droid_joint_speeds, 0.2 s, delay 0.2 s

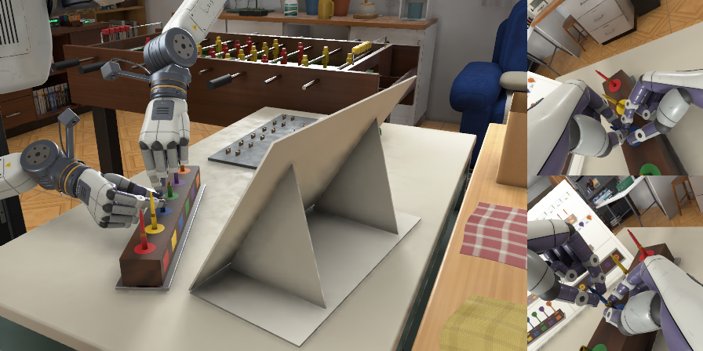R joints -4 4 -48 109 -56 -45 135, 475 81 73, 62 73 -28, 76 -64 0, 0, tips 15 37 124, 16 56 125, 7 44 64, -10 42 58, -21 41 52. L joints 106 41 -128 119 60 -29 43, 477 86 106, -1 1 -100, -63 78 1, 0, tips 14 -40 124, 16 -57 125, 7 -45 64, -10 -42 57, -22 -42 52. Torso joints 656. Base. Camera 1098 -397 448, -58 71 -40, 78 63 0

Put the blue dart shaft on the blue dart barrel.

[0.01, 0.00, 0.00, 0.01, 0.02, -0.01, -0.02, 1.00, 0.000, 0.000, 0.000, 0.000, 0.000, 0.000, 0.000, 0.000, 0.000, 0.000, 0.000, 0.000, 0.000, 0.000, 0.000, -0.29, 0.17, 0.41, -0.25, 1.65, -0.32, -2.31, 1.00, 0.004, 0.015, 0.004, 0.001, -0.010, 0.006, 0.000, 0.005, 0.006, 0.000, 0.000, 0.000, 0.003, 0.005, 0.006, -0.006, 0.000, 0.000, 0.00]
